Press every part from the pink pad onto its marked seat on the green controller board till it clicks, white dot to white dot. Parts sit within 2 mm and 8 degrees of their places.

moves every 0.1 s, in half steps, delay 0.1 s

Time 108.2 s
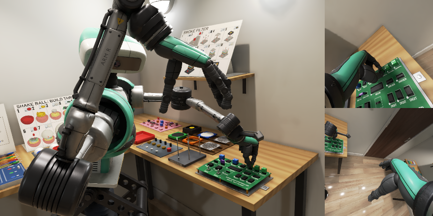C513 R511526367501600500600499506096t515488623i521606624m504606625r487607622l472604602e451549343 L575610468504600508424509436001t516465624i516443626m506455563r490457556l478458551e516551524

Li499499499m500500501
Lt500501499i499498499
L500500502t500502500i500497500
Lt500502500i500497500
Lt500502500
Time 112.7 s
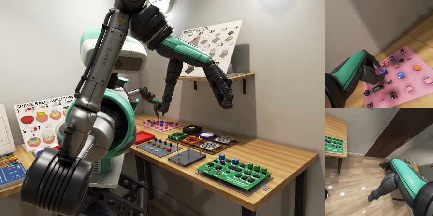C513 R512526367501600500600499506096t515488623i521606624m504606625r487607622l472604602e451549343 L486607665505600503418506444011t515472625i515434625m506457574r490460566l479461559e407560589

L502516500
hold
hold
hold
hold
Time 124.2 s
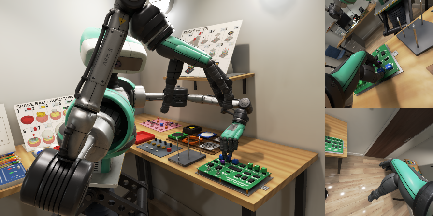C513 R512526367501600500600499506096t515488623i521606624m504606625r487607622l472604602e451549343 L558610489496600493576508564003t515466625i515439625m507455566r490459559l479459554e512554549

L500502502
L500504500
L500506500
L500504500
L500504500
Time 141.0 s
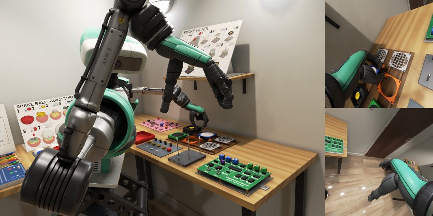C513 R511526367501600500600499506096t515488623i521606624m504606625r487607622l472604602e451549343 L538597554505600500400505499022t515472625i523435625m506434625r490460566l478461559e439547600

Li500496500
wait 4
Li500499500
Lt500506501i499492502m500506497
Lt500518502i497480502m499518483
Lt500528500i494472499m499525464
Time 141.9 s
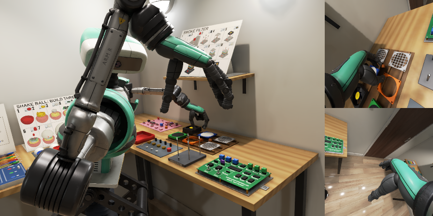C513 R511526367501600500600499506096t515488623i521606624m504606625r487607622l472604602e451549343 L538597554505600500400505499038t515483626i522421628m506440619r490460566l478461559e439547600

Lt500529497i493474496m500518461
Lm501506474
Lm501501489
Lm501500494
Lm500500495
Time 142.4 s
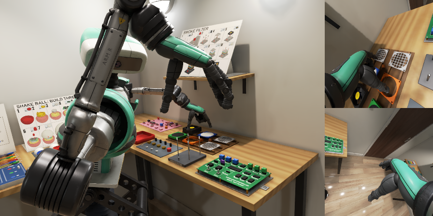C513 R511526367501600500600499506096t515488623i521606624m504606625r487607622l472604602e451549343 L538597554505600500400505499070t515512623i515395624m506457578r490460566l478461559e439547600

Lt501498501i500502501
Lt500490502i499512502
L502500500502502500500t500484501i499517501
L502502500502506498500t500488500i500513500
L504504500504508498500i500510500
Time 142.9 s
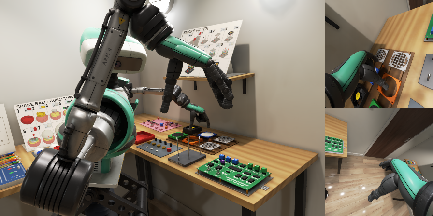C513 R511526367501600500600499506096t515488623i521606624m504606625r487607622l472604602e451549343 L539597554506600501400506501049t515498626i515411625m506457574r490460566l478461559e439547600

L504506500506512498500i500512500
L506506500506514498500t500498498i500512500
L508508502508518496500t500492500i500512500
L508510502508520496500t500487500i500511500
L510510500510522494500t500488500i500505500
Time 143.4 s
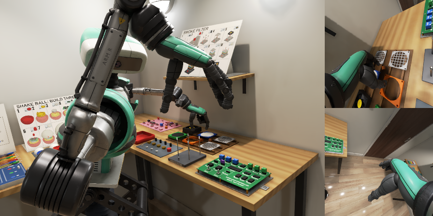C513 R511526367501600500600499506096t515488623i521606624m504606625r487607622l472604602e451549343 L541599555509599506402508516031t515489624i515429626m506457574r490460566l478461559e440547600

L510510500510524494500t500490500i500504500m500499500
L510512500512526494500t500490500
L512514502512526494500t500499500i500504499
L512514502512526494500t501497499i501507498m500500497r500499498l501500498
L512514502512528494500t500497500i499500500m500500501r500499500l501500500
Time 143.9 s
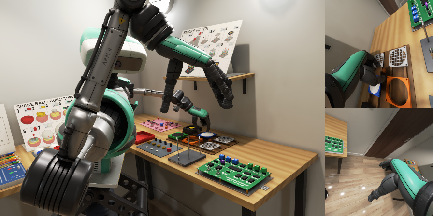C513 R511526367501600500600499506096t515488623i521606624m504606625r487607622l472604602e451549343 L544603555517597514409510540017t515478624i515435625m506456573r490460565l478461559e441547600

L510512500512528494500t500497500i500501500m500500501
L510512502510526494500t500496500i500503500m500500499r500500498l500500499
L510512502510524496500t499500500i500499500m500500501r500501501l500500501
L510510502510522496500t500496499i500502499m500500499r500501500l500501500
L508508500508520496500t500499500i500497500m500500502r500500501l500500501
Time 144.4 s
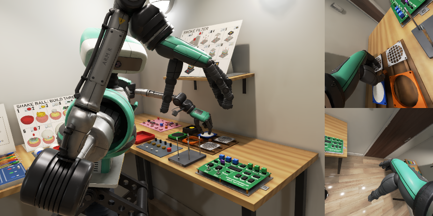C513 R511526367501600500600499506096t515488623i521606624m504606625r487607622l472604602e451549343 L547606556526595519422509562012t515474624i515436625m506457573r490460566l479461559e444547600

L506508502508518496500t500500501i500497501
L506508502508514496500t500501501m500500501
L506506500506512496500
L504504500504510498500
hold
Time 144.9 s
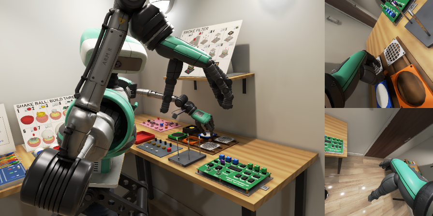C513 R511526367501600500600499506096t515488623i521606624m504606625r487607622l472604602e451549343 L549608556531593521431507572014t515474625i515433626m506457574r490460566l478461559e445547600

L500500500500502500500
L500500500
hold
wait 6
L498504502500498498500
L498510504
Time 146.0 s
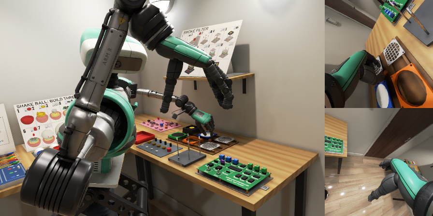C513 R511526367501600500600499506096t515488623i521606624m504606625r487607622l472604602e451549343 L549608556531593521432507573014t515474625i515433626m506457574r490460566l478461559e445547600

L500518504500498500500
L504520504
L506520504
L506520506
L504516504
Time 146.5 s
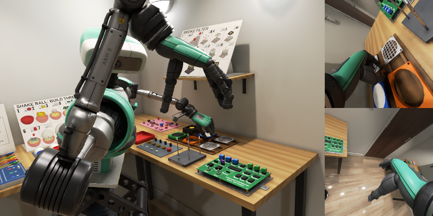C513 R511526367501600500600499506096t515488623i521606624m504606625r487607622l472604602e451549343 L550613557532592521431507572014t515474625i515433626m506457574r490460566l478461559e446547600

L504514502
L504512502
L502508502
L500504502
hold
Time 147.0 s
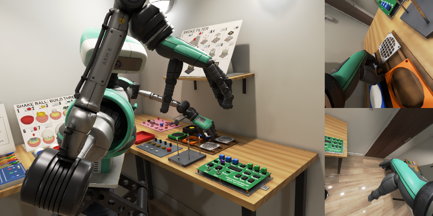C513 R512526367501600500600499506096t515488623i521606624m504606625r487607622l472604602e451549343 L551617558532592521431507572014t515474625i515433626m506457574r490460566l478461559e448547600

hold
L500498500t500496500i500503500
Lt500494500i500505500
Lt500494500i500505500
Lt500495500i500506500
Lt500495500i500506500
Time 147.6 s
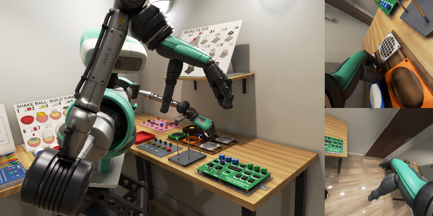C513 R511526367501600500600499506096t515488623i521606624m504606625r487607622l472604602e451549343 L551617558532592521431507572006t515468625i516437626m506457574r490460566l478461559e448547600

Lt500498499i500502499
Lt501494498i501506498m500500498r500500499l501500499
Lm500500497r500500497l501500497
Lt501493498i501506498m500500497
Lm500500497r500500497l500500497
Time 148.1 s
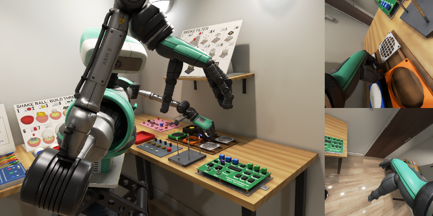C513 R511526367501600500600499506096t515488623i521606624m504606625r487607622l472604602e451549343 L551617558532592521431507572003t515467624i516439626m506457573r490460564l479461558e448547600

Lm500500497r500500497
Lt500495499m500500497l500499498
Li500505499r500499499
L500498500
L500492500
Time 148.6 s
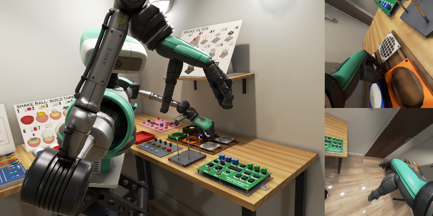C513 R511526367501600500600499506096t515488623i521606624m504606625r487607622l472604602e451549343 L551617558532592521431507572003t515467625i516440625m506456568r490460560l479460554e448547600

L498484498
L494478496
L490472494
L486464492
L486458488
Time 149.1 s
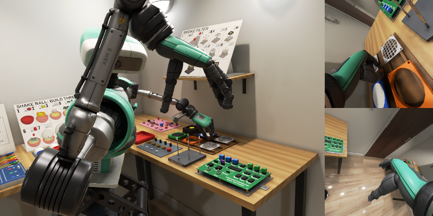C513 R511526367501600500600499506096t515488623i521606624m504606625r487607622l472604602e451549343 L550611557532592521431507572003t515466625i515439626m507456568r490459560l479460554e445547600

L498470482498494502500
L514486472492484504500
L530498452488472502500
L540500432486460498500e580486492
L544498420484452496500e596482484
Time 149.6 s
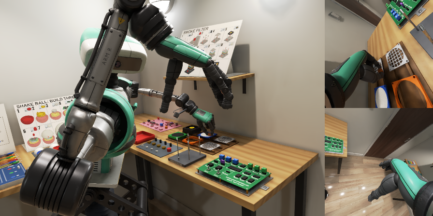C513 R511526367501600500600499506096t515488623i521606624m504606625r487607622l472604602e451549343 L552606548527594520420510560003t515466625i515439626m507456568r490459560l479460554e455545599

L544496418482448496500
L542500422482448496500
L542500428484446496500
L548498438484446496500t502494498
L552498446484448496500t502493498i501506498m500500499r500499499e598500434
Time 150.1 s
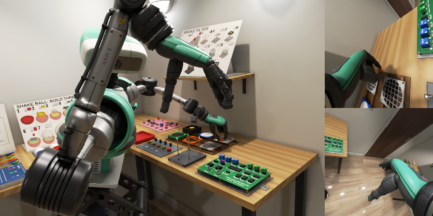C513 R511526367501600500600499506096t515488623i521606624m504606625r487607622l472604602e451549343 L564606527521596516403519513003t515466625i515439626m507456568r490459560l479460554e483544588

L550500452486448498500
L546498454488446498500l500500499
L540500452488446500500m500500499
L534500450488446500500
L528500448488446500500e560510412
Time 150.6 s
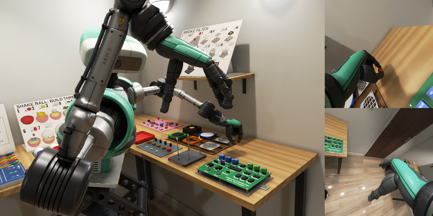C513 R512526367501600500600499506096t515488623i521606624m504606625r487607622l472604602e451549343 L576606514515598512409518462003t516466624i516439625m507456567r490458560l478460554e504547568

L522498444490446500500e552508408
L516498442492448500500e544514404
L510502442492452502500e534518406
L504522458494466504500e520522430
L500540478494480504500e510524458
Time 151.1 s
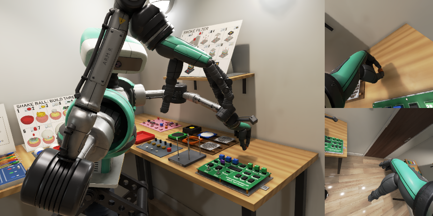C513 R511526367501600500600499506096t515488623i521606624m504606625r487607622l472604602e451549343 L581607498509599509438512423003t516466624i516439625m507456567r490458560l478460554e514551544

L500540492496492504500
L502530500496500506500t500495499
L502514502i500505499
Lm500500501l501500501
Li501504499r500500501
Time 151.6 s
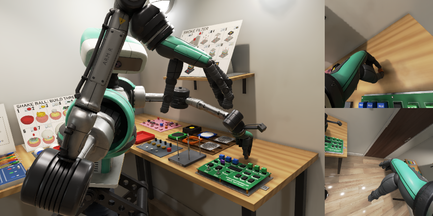C513 R512526367501600500600499506096t515488623i521606624m504606625r487607622l472604602e451549343 L581615497504600506442507419003t515466625i515439625m507456567r490458560l478460554e514554541

hold
hold
hold
hold
L500500500
L500504500
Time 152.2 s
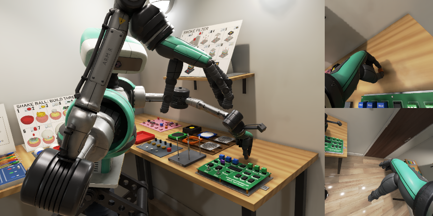C513 R511526367501600500600499506096t515488623i521606624m504606625r487607622l472604602e451549343 L581615497504600506441507419003t515466625i516439626m507456567r490458560l479460554e514554542

L500506500
L500506500
L498504500
L498504500
hold
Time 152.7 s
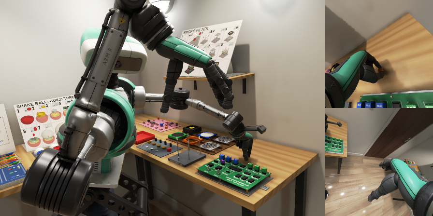C513 R511526367501600500600499506096t515488623i521606624m504606625r487607622l472604602e451549343 L581616497504600506441507419003t515466625i516439626m507456567r490458560l479460554e514555541

L500504500
L500504500
L500504502
L500502502
L500504500
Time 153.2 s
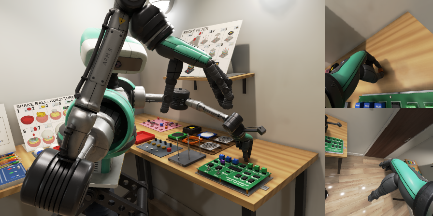C513 R512526367501600500600499506096t515488623i521606624m504606625r487607622l472604602e451549343 L581617497504600506441507419003t515466625i516439626m507456567r490458560l479460554e514555541

L500504500
L500500500
Lt502495499
hold
hold
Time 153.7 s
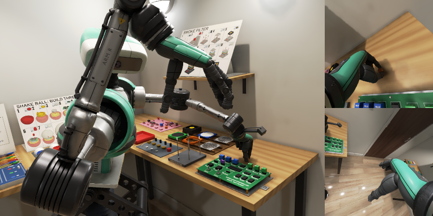C513 R511526367501600500600499506096t515488623i521606624m504606625r487607622l472604602e451549343 L581618497504600506441507419003t516466625i516439626m507456567r490458560l479460554e514556541

hold
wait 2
Lt500498499i500502499
Lt500501500i500499500
hold
hold
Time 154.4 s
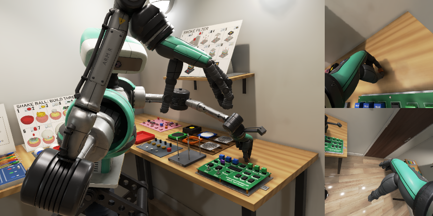C513 R511526367501600500600499506096t515488623i521606624m504606625r487607622l472604602e451549343 L581618497504600506441507419005t516467625i516438625m507456568r490458560l479460554e514556541

Lt500501500i500499500
Lt500503500i499497500
Lt500506500i499495500m500500502r500500502l500500502
Li500497500m500501503r500501503l500501503
Lt500502500i500499500m500501504r500502503l500502503
